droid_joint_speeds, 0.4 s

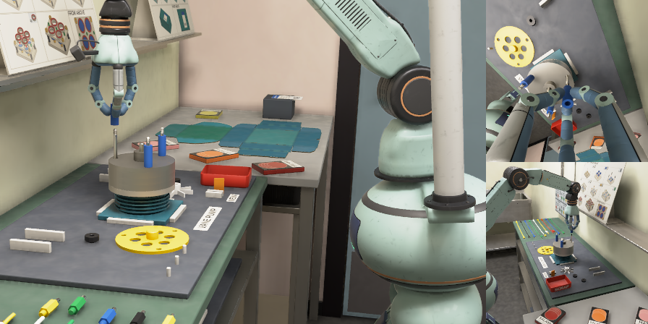R joints -15 31 70 -2 72 75, 562 145 226, 1 0 -100, 50 -87 0, 11, tips 0 -12 147, 12 7 147, -12 7 147. Torso joints 286. Base. Camera 67 1432 465, 17 -95 -24, -98 -18 3

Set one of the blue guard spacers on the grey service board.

[-0.26, 0.20, -0.39, -0.03, 0.21, 0.26, 1.00, 0.000, 0.000, 0.000, 0.000, 0.000, 0.000, 0.000, 0.000, 0.000, 0.000, 0.000, 0.000, 0.000]
